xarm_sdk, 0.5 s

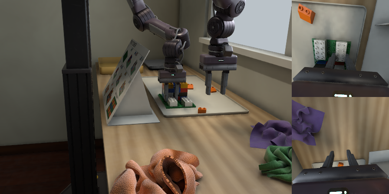R 354 -348 137, 0 0 -100, -100 3 0, 40. L 274 -84 35, 0 0 -100, -100 4 0, 30. Base. Camera -34 -1217 394, 16 94 -29, 99 -17 1
right.set_servo_cartesian([354.5, -347.7, 136.6, 179.8, -0.1, -91.7])
right.set_gripper_position(313)
left.set_servo_cartesian([273.7, -84.2, 34.5, -179.8, -0.1, -92.1])
left.set_gripper_position(236)
base.move(0.0, 0.0, 0.0)

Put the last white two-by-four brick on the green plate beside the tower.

right.set_servo_cartesian([354.9, -348.0, 136.1, 179.7, -0.1, -91.7])
left.set_servo_cartesian([273.3, -84.0, 23.6, -179.9, 0.1, -91.9])
left.set_gripper_position(1)
base.move(-0.1, 0.0, 0.0)
